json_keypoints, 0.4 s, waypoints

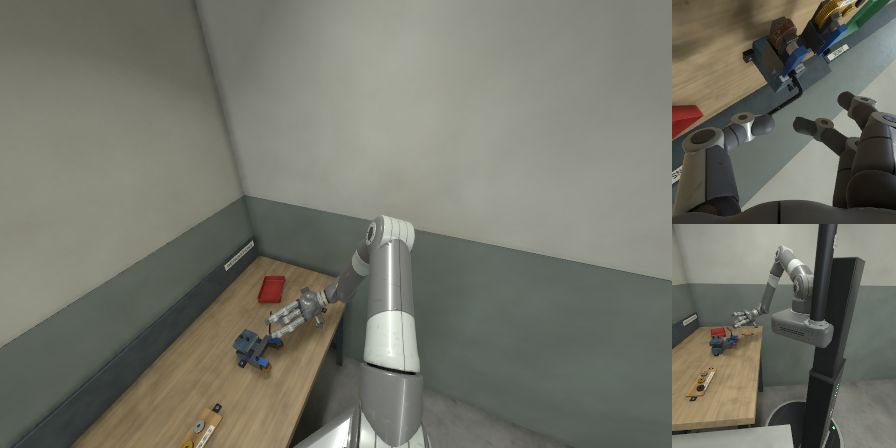R 575 68 150, 22 92 -32, -69 38 62, 22, tips 0 -24 158, 30 79 178, 0 22 160, -30 127 155. Base. Camera 18 115 937, 73 -39 -56, -47 -88 0
{"arm": {"points": [548.8, -42.9, 188.2, 589.9, 59.7, 136.8, 560.8, 75.8, 163.0], "thumb": [0.0, -24.0, 158.4], "index": [30.3, 78.8, 177.9], "middle": [0.0, 21.7, 160.1], "ring": [-30.3, 126.8, 155.0]}, "base": [0.0, 0.0, 0.000]}

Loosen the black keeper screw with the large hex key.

{"arm": {"points": [547.2, -28.6, 220.4, 583.8, 68.0, 155.7, 544.1, 79.5, 164.1], "thumb": [0.0, -23.8, 158.5], "index": [30.3, 78.4, 177.9], "middle": [0.0, 22.4, 159.8], "ring": [-30.3, 127.6, 154.2]}, "base": [0.3, 0.0, 0.000]}
